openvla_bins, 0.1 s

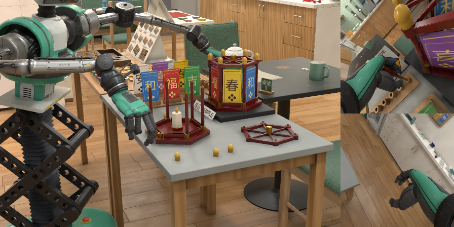R -84 68 1332, 4 95 30, 77 16 -62, 50, tips 15 14 124, 24 79 125, 6 80 125, -10 40 66, -22 39 59. L 216 -174 2185, 3 95 31, -99 6 -8, 18, tips 15 -31 124, 24 -63 125, 6 -63 125, -10 -40 65, -21 -39 59. Base. Camera 1398, -3 -95 -32

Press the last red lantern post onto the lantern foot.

128 128 128 128 128 128 135 128 128 128 128 128 128 128 128 128 128 128 128 128 128 128 128 128 128 128 128 128 47 128 128 128 128 128 128 128 128 128 128 128 128 128 128 128 128 128 128
